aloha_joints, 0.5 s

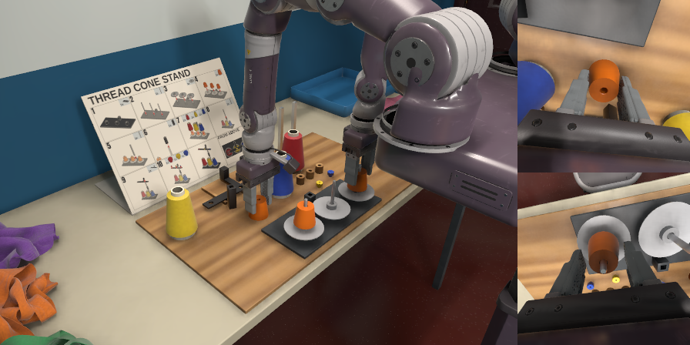R joints -30 23 71 82 0 4 30, 293 -53 93, -1 0 -100, -1 100 0, 55. L joints -5 67 16 92 0 6 5, 425 154 44, -1 0 -100, 0 100 0, 42. Torso joints 863. Base. Camera -178 746 656, 61 -59 -53, -70 -71 0
[-0.095, 1.162, 0.282, 1.608, 0.005, 0.097, 0.092, 0.44, -0.530, 0.406, 1.240, 1.436, 0.000, 0.066, 0.516, 0.59, 0.863, 0.000, 0.000, 0.000]

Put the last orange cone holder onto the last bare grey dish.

[-0.103, 1.060, 0.317, 1.658, 0.010, 0.114, 0.095, 0.38, -0.524, 0.289, 1.253, 1.482, 0.001, 0.123, 0.510, 0.59, 0.862, 0.000, 0.000, 0.000]
